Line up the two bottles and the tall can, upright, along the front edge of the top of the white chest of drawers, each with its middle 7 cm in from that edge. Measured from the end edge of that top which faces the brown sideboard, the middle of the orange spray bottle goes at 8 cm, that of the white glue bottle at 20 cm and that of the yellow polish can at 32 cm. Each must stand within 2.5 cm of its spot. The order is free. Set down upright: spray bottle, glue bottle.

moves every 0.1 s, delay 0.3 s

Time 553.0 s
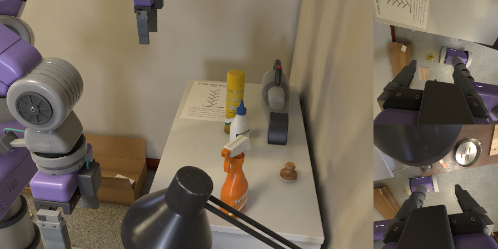C532 R459613352500600500484500401094e397514363 L472601527500600500484500401094e405511512

hold
L507502500
L519506499500500499500
L533511497500500497500
L544515496499500497500
L551517496499500497500
L553517496500500496500
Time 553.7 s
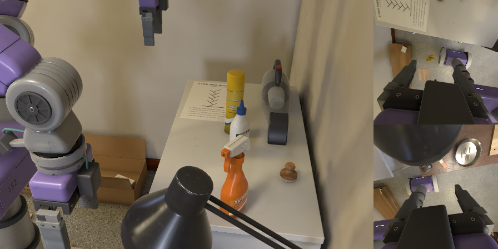C532 R458613352500600500484500401094e397514363 L480603526502600500484500401094e412513513

L553517496500500495500
L553517496499500495500
L553517496499500495500
L553517496500500495500
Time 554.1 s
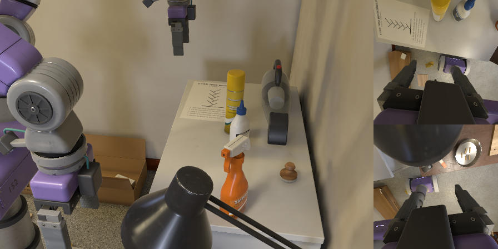C532 R459613352500600500484500401094e397514363 L502611525507600499484500401094e430522514

L551517496500500496500
L548515496499500496500
L539512498499500496500
L528509499500500497500
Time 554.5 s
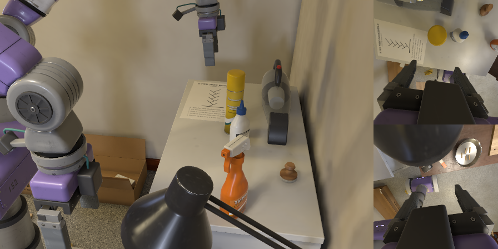C532 R459613352500600500484500401094e397514363 L525618523512599498484500401094e447536513

L517505499
L508502499500500498500
L503500500
hold
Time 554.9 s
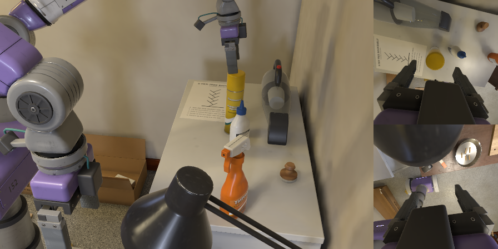C532 R459613352500600500484500401094e397514363 L538622522516599497484500401094e456548511

hold
L500501500
L502509500
L503520500
L503531500
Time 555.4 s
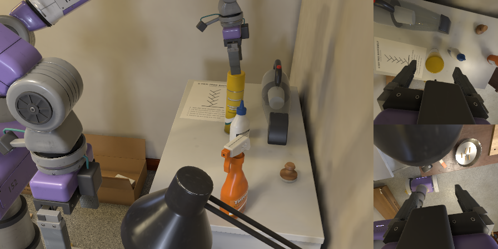C532 R459613352500600500484500401094e397514363 L539622522517598497484500401094e456548511

L502537500
L500536500
L500530501
L500521501
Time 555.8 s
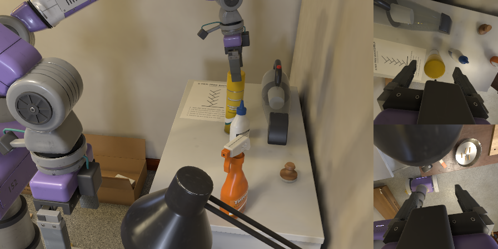C532 R459613352500600500484500401094e397514363 L540630522517598497484500401094e458552511

L500514500
L500507500
L500503500
L500500500
